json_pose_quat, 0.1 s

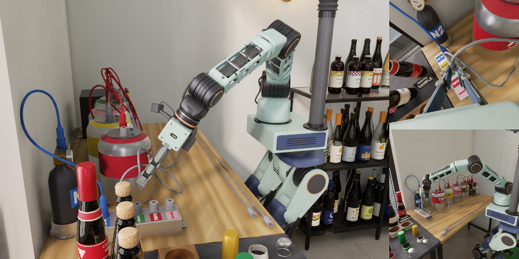R 588 428 148, 54 -15 -83, -37 -93 -8, 17. Base. Camera 671 1325 551, -22 -93 -29, -97 23 0
{"arm": {"position": [0.588, 0.428, 0.148], "rotation": [0.018, 0.937, -0.192, 0.293], "gripper": 0.017}, "base": [0.000, 0.000, 0.000]}

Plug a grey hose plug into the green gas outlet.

{"arm": {"position": [0.597, 0.428, 0.137], "rotation": [0.047, 0.929, -0.145, 0.337], "gripper": 0.000}}
